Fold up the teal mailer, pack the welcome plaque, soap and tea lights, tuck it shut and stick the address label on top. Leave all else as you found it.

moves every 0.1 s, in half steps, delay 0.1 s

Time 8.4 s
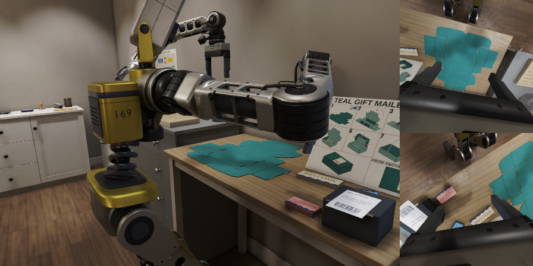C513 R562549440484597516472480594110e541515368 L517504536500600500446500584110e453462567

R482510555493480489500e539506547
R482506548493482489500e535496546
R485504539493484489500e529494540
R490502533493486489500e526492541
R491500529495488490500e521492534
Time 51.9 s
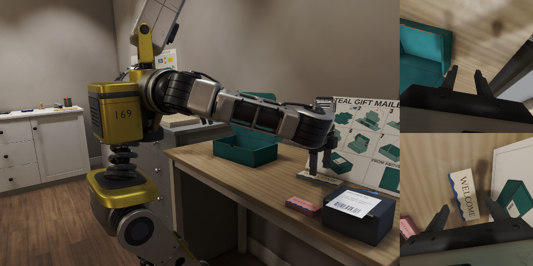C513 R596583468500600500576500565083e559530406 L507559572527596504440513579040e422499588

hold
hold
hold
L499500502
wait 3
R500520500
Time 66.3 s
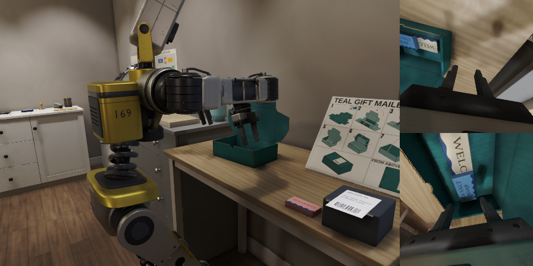C513 R550571523520595477578499562061e548513466 L506560572527596504440513579040e422499588

R514490404508502507503
R513500398506502508500
R513502398506502508500
R513502398508502507500
R515504397508502507500
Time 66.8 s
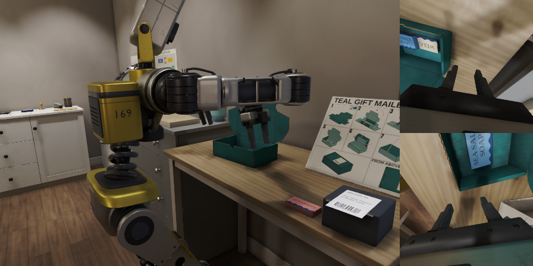C513 R554568497514598484579499561064e561511439 L506560572527596504440513579040e422499588

R515506397505502507500
R516508398505500507500
R516508398505500507503
R516508398505502507500
R515508400506502505500
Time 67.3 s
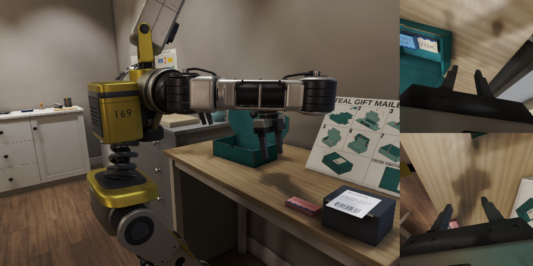C513 R558569470509599490580499561067e562512407 L506560572527596504440513579040e422499588

R515508400505502504500
R516508398503502505500
R518510399505502507503
R517510401506500505500
R517510401506500505500
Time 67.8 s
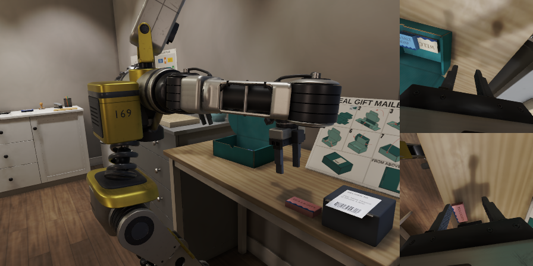C513 R562571445504600495581500559070e549512377 L506560572527596504440513579040e422499588

R514514407506500505500
R513524417506500505500
R509544447
R503556479502500501500
R501540496
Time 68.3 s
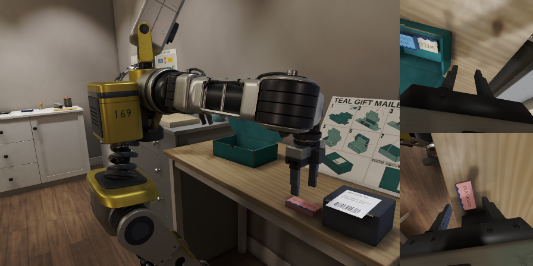C513 R565579422500600500580500559070e532510360 L506560572527596504440513579040e422499588

hold
hold
hold
hold
R499520502
R499540504500502500500
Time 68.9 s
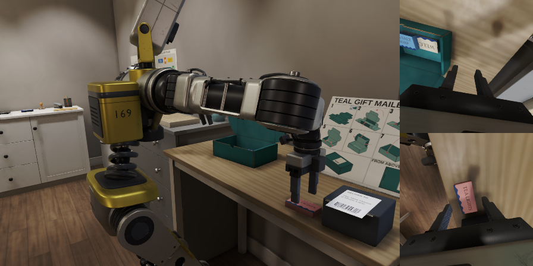C513 R566583422500600501580500559070e532510360 L506560572527596504440513579040e422499588

R500542503
R500532500
R498518499
hold
hold
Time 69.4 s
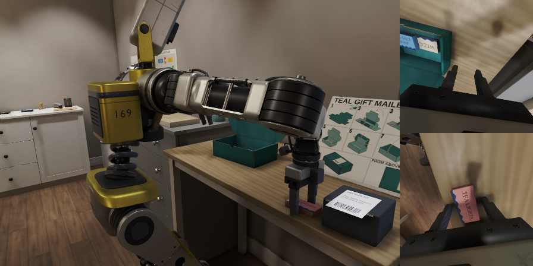C513 R565591422500600500581500559070e534512362 L506560572527596504440513579040e422499588

R499500502500500500463
hold
R500500500
hold
R500496500
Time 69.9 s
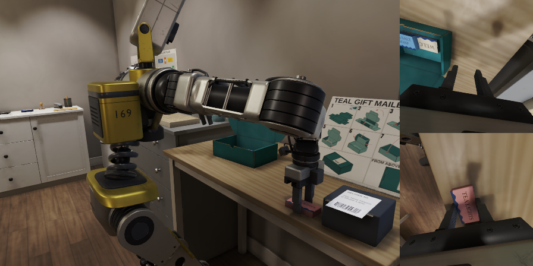C513 R565591422500600500581500559042e534512362 L506560572527596504440513579040e422499588

R500480500
R500464500
R501454498
R500456500
R500474500
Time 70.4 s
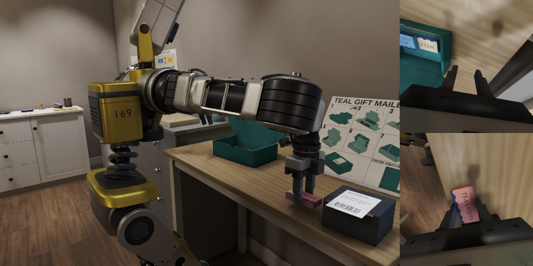C513 R565583422500600501581500559042e533511360 L506560572527596504440513579040e422499588

R500492500
hold
hold
R489492543
R477484588
R471480607500498500500e573512565
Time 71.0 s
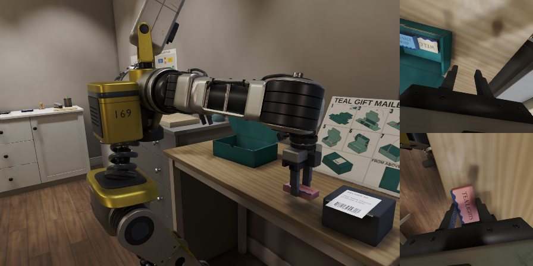C513 R564580428500600501581500559042e534511362 L506560572527596504440513579040e422499588

R470480606e569506573
R471478604e567504584
R471480604500498500500
R471480604
R471480604
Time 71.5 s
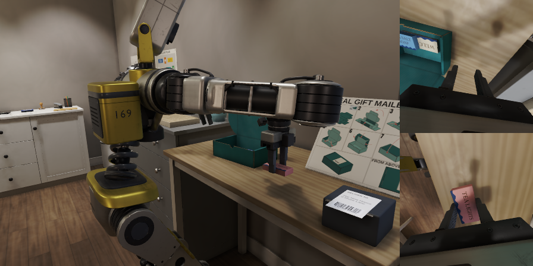C513 R556575457500600500580500560042e553513383 L507560572527596504440513579040e422499588

R471480604
R473478606
R474478604500498500500e523488609
R474480604
R474484604
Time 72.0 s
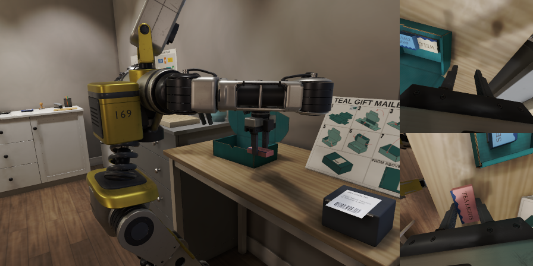C513 R549569486500600500580500560042e563513412 L506560572527596504440513579040e422499588

R475490605
R477494607
R477498607503498500500
R477500607
R476500608
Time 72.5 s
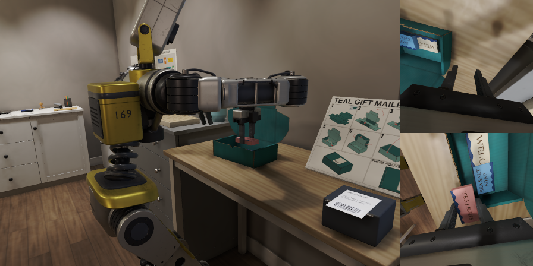C513 R542567515500600500579500561042e561512442 L506560572527596504440513579040e422499588

R476500608501498498500
R478506605
R482524592503498500500
R485546576
R493568544
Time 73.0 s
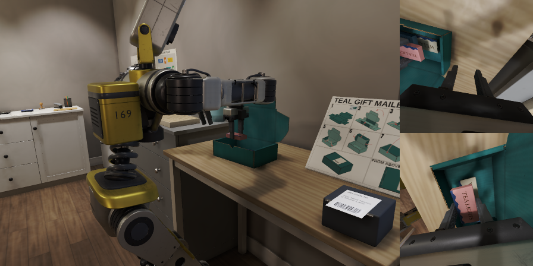C513 R535570542500600500579500562042e547513468 L506560572527596504440513579040e422499588

R500580516
R504568501
R503544500
R500520500
R500506497500500500510
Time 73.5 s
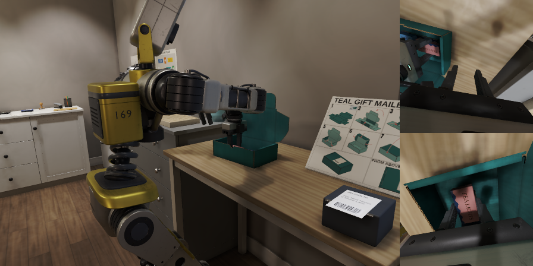C513 R535585546500600501578500562042e540521474 L507560572527596504440513579040e422499588

R501500498500500500509
hold
hold
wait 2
R500466500 L500494503493486502500
R501430498 L502488504487472502500
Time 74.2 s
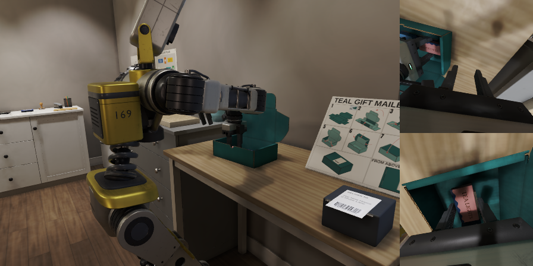C513 R535586546500600501578500562051e540522474 L506560572527596504440513579040e422499588

R505418494501500498500 L503486505487468502500
R510424485504500498500 L503488505486468504500
R525438468510500498500 L505486507486466504500
R535452453517500496497 L505486507486466504500
R541460446520500496500 L506484508486468504500
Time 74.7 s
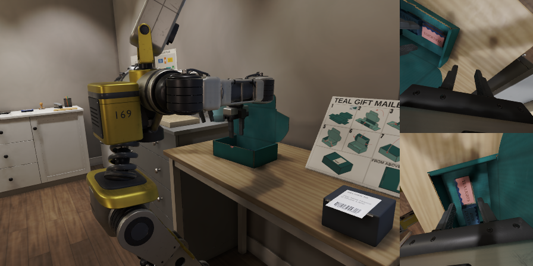C513 R538567542502600505578496562051e547512468 L507556574524597500420520556040e424498588

R544464443518500497500 L508482507486468504500
R548468444515502497500 L511480509486466504500
R551470446513502500500 L515476510486466504500
R553472448512502505500 L521470513488468505500e523482498
R554474449510502506497 L525466514488468505500e530476496
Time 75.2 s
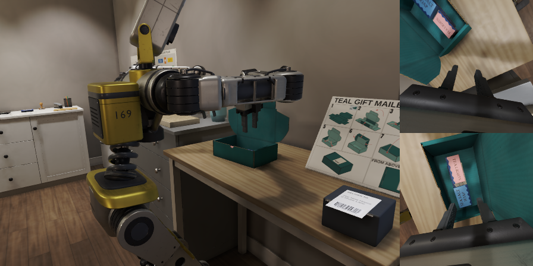C513 R550558527505598521579483560048e560509444 L510551576521598494406522526040e426497588

R556476450508502507500 L532462515489466507500
R557478452505502510500 L537458518489466507500
R562478453504502511500 L543456518489466507500
R562478453504502511500 L541460517488466508500
R562478456504502511500 L538468514488468508500
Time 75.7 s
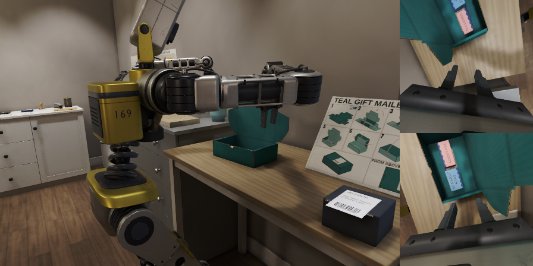C513 R566551513498596528581485557045e563509427 L519540580518598489402517493040e437491587

R564476462504500514497 L533478510488468505500
R565474477506498518500 L530488508488468505500
R563472494507496519500 L526494507486468507500
R547480525509492521500 L526504504485466505500
R527494552507490519500 L523512501486468504500
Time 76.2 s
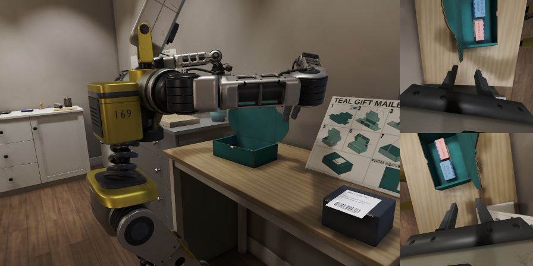C513 R583544505483593533582494557042e564509423 L528535583516597482408508462040e448488584

R506518555504492514500 L524528497487470502500
R493538544502496507500 L525544492489472504500
R488550529502500501500 L522558487492482503500e517518499
R486550522 L517566483e511516499
R487538515 L511556484e507518501
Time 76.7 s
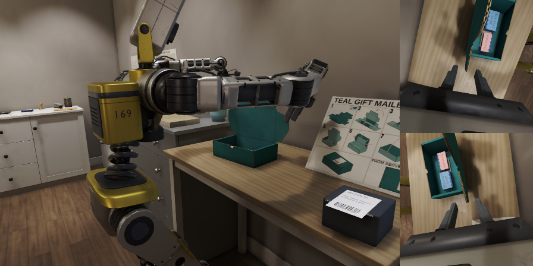C513 R585550517471589535579501562042e562512438 L534544582518595475421499439040e453492584

R491526511 L506538490
R496514505 L503518497
L501506498
hold
R501500498500500500460 L500500500500500500460
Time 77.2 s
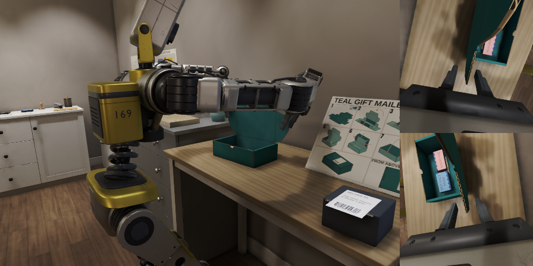C513 R583556519472589536579501561042e561515438 L536553579518595475421499439040e455495584

R500500500500500500460
R500500500500500500467
hold
hold
hold
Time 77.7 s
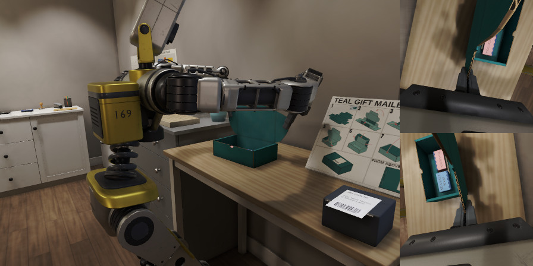C513 R583556519471589536579501561002e561515438 L536553579518595475421499439002e455495584

R494500498500516500500 L495500496500482500500
R488500492501532498500 L491500492500466500500
R484500491501538498500 L489500488501462498500
R485500493501538498500 L489500488500462500500
R485500495500540500500 L492500488499460502500
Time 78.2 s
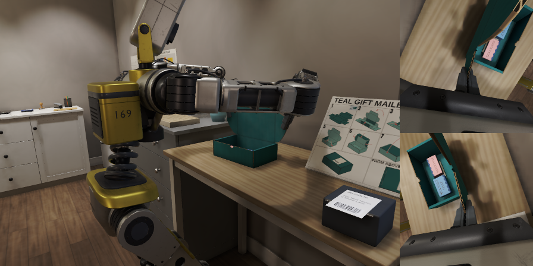C513 R580556518481589542591500542002e563516430 L534553577524595481437500422002e450494585

R485500495500540500500 L493500486499460502500
R484500497500538500500 L493500486499460502500
R486500498500538500500 L493500486499460502500
R484500500499540502500 L496500486499460502500e495480496
R484500500500540500500 L496500486499462502500e500478494
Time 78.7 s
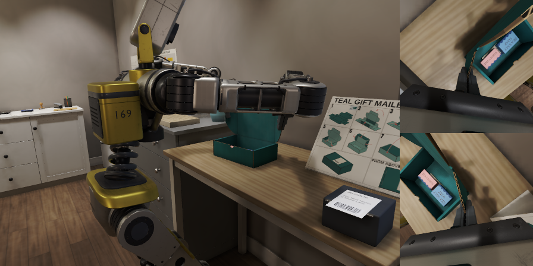C513 R576556517497589546600500507002e563515422 L532553574530595491470500405002e445491586

R484500500500538500500 L499500486499462502500
R485500503500538500500 L499500486499460502500
R486500504500540500500 L499500486499460502500
R485500505500540500500 L499500486499462502500
R485500505499538502500 L502500486499462502500
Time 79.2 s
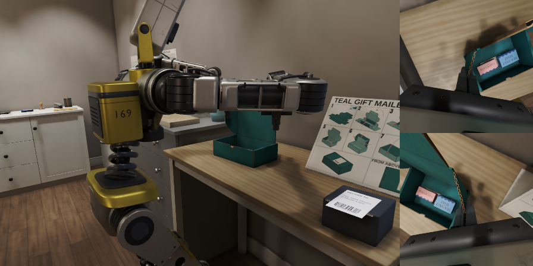C513 R572556517514589544595500470002e563513421 L532553570531595502506500400002e446486584

R486500507499538502500 L503500484499460502500
R486500507500540500500e499488526 L503500484500460500500
R485500508500540500500 L503500487500462500500
R487500510500538500500 L505500488499462502500e527478481
R488500511500538500500 L508500488499460502500e530478481
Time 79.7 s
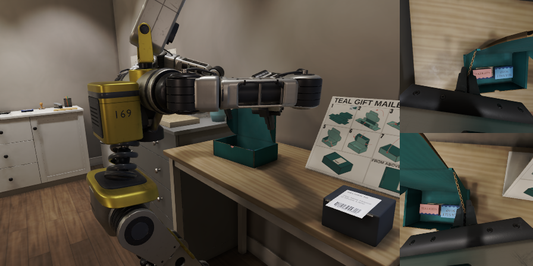C513 R568556519528589536578500438002e563511427 L533553567528595513541500409002e450482581

R490500512500538500500 L508500488500460500500
R489502509501536498500 L505502488501464498500
R487508500510524488500 L493508486509476489500e504502498
R484514491520510477500 L485514484520490477500e487510510
R483520486522502471500 L477518483522498471500e481512513
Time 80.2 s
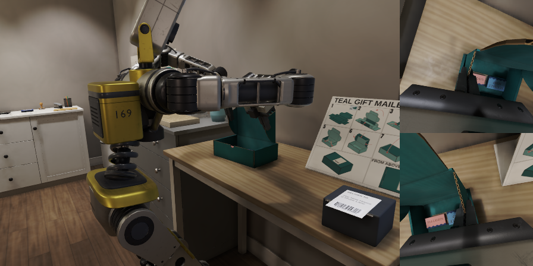C513 R565557521541586530558501419002e562511436 L534553564527593523565500424002e456478577

R485520487522500471500 L479520485522500471500e490526515
R486522488523502470500 L480522486523500470500e498532514
R488522490522502471500 L482522487522498471514
R492514493513500482500 L489514491511498484500
L497506495502500494500
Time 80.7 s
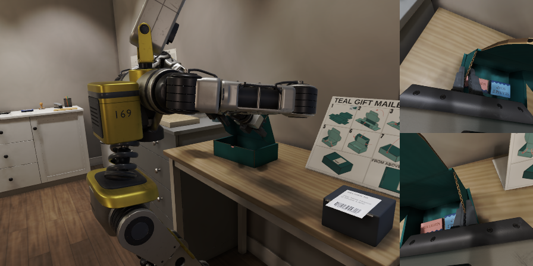C513 R561562518563562547558503418002e562518431 L528559559552574543565498424016e454484581

hold
hold
hold
R500500500 L497494497
L480464483
L464432469500502503503
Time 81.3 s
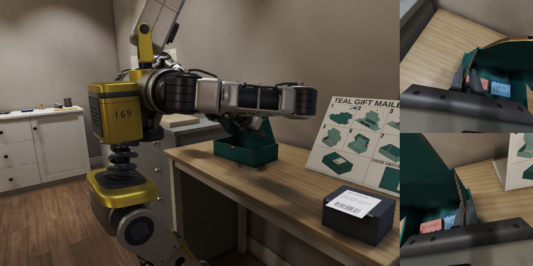C513 R561562518563562547558503419002e562519430 L527558559552574543565498424016e454485581

L461424469499512510500e450450494
R500502500 L469434481498524517500e440454493
L478448492499528523503e443470499
L483458496499530523506
L486462498499530523500
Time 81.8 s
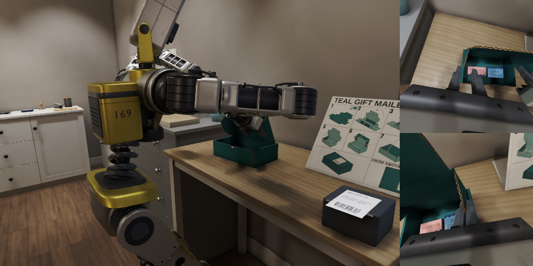C513 R561562518563562547558503419002e562519430 L519541553549580534551505414025e442475580

L487462500499530523503
L489462501499530523500
L492466501499530523504
L497470500500532521500
L506472502502532520504
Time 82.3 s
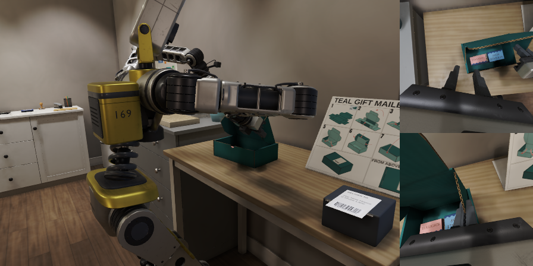C513 R561562518563562547558503419002e562519430 L516531553539590520523512403032e434473580

L517478504503534518500
L526484507503534515505
L532490506502536513500
L537490506504536511504e536494492
L540492508504536511500
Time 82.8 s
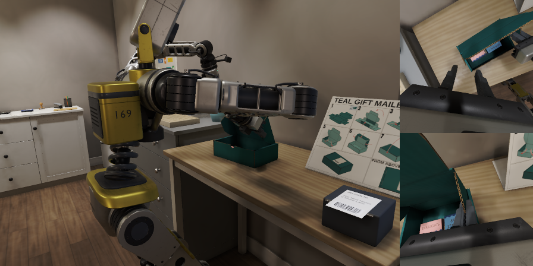C513 R561562518563562547558503419002e562519430 L522526554530595511489515402045e439473579

L540490508504536511505
L540492508504536511500
L539490507504536511505
L539492507504536511500
L540490508502536510504
